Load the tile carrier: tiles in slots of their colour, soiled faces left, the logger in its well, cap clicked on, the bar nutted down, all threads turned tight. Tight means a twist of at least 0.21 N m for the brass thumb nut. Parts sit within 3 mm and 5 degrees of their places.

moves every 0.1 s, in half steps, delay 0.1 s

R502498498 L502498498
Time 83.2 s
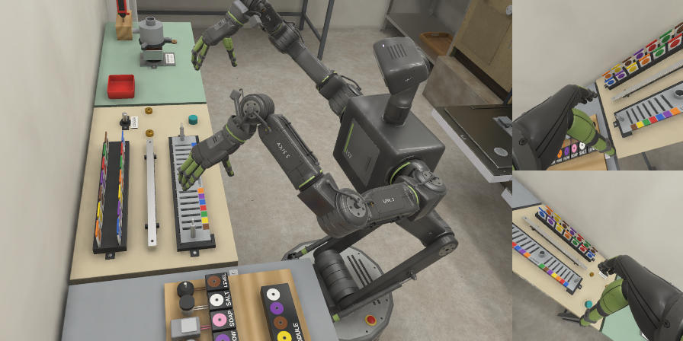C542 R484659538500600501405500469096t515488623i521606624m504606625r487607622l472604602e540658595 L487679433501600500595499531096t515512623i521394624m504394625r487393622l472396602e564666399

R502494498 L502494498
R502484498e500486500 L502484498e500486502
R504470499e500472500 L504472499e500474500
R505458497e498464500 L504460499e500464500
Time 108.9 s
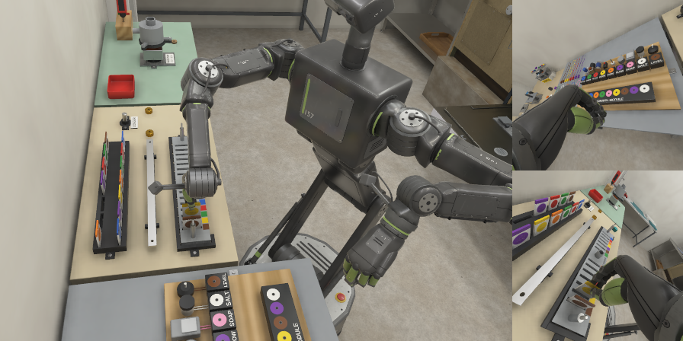C542 R476714442499600505480495598000t515539624i524554625m506554625r490543556l478542551e478642485 L570687373500600500575500567000t515458624i524450625m506450625r490458560l478460555e664646399

R500522502t500505499i500498499r500500502
R502522502t500504499m500498499r500499503l501499503
R501520504498500500500t500504499r500499503l501499503
R499510506484500497500t500503499i499498500r500499503l501499503
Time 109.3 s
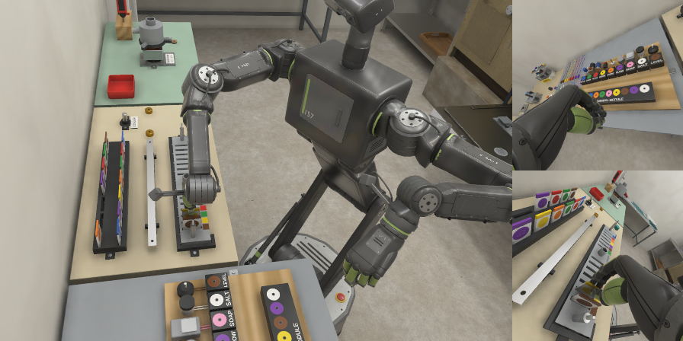C542 R476719442499600505480495598001t514539625i524555625m507555626r490542559l478541553e479645484 L570687373500600500575500567000t515458624i524450625m506450625r490458560l478460555e664646399

R498500508473500495500i499499500r500499503
R499498506478500496500l500499502
Rm499499499r500500502
Rt501503499
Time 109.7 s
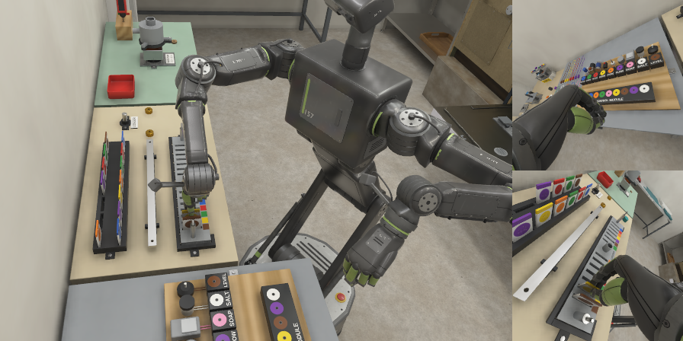C542 R475720443501600491480509597001t514538625i523554626m507554626r490541562l478540556e474643491 L570686373500600500575500567000t515458624i524450625m506450625r490458560l478460555e664646399

Rr500500501l501500501
hold
Rt500503499
Rt501499500i500501500m500501500
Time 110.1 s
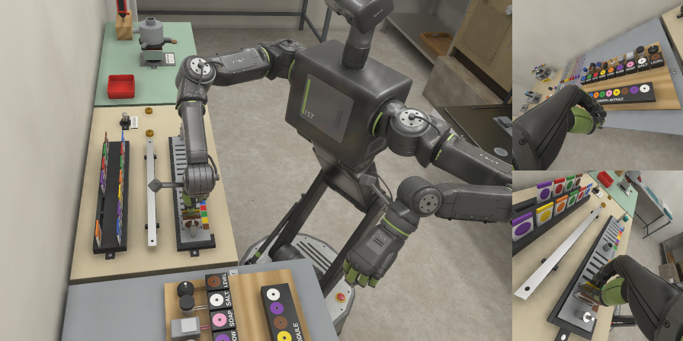C542 R476720442501600492480509598002t515538625i523555626m506555625r490541563l479539557e474643491 L570687373500600501575500567000t515458624i524450625m506450625r490458560l478460555e664646399

hold
hold
Ri500501500m500501500
Rt500499500
hold
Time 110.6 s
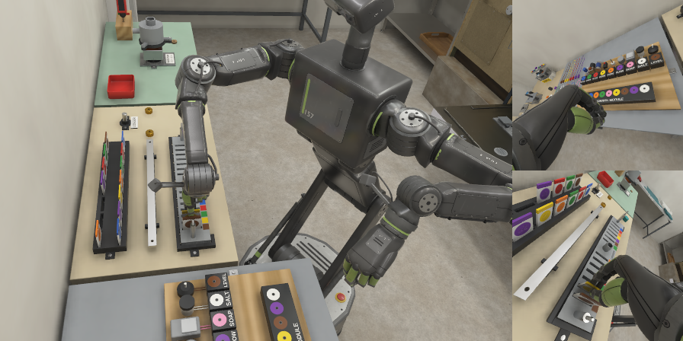C542 R475720442501600492480509598004t515537625i523556626m506556625r490541563l479539557e474643491 L570687373499600500575500567000t515458624i524450625m506450625r490458560l478460555e664646399

R501498504t499500500i500501500m500501500
Rt499500500
hold
Ri500501500m500501500
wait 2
R500454502500494500500t501494500i500505500m500505500r500500502l500500502
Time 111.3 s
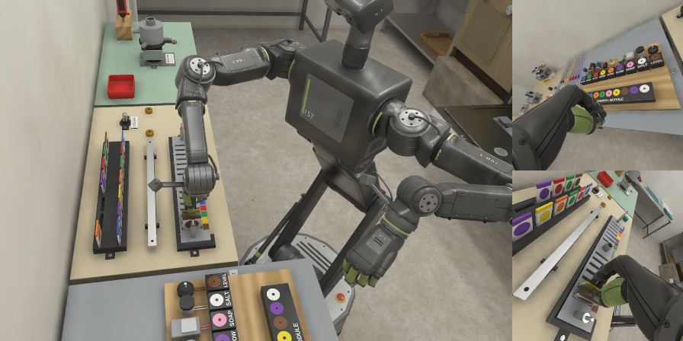C542 R476720442501600492480509598006t514536625i523558626m506558625r490541563l479539557e474643491 L570687373500600500575500567000t515458624i524450625m506450625r490458560l478460555e664646399

R497414505500486502500i500505500
R482414517502466502500r500500502
R463436533502446502500r500499501
R435468552502438502500
